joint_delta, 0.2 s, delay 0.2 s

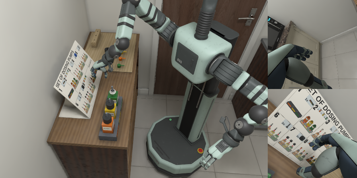R joints 141 19 28 115 59 1 34, 502 -273 217, 0 0 -100, 68 -73 0, 56, tips 12 5 104, 20 74 105, 5 74 106, -9 33 55. L joints 128 113 76 133 80 8 -73, 341 419 192, 1 1 -100, -100 5 -1, 81, tips 13 10 103, 18 -89 104, 3 -89 105, -11 -90 102. Torso joints 777. Base. Camera 849 584 1067, -38 -57 -73, -83 56 0

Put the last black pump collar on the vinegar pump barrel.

R542637376575465611432501t500500500i500499500m500500500r500500500 B500500500
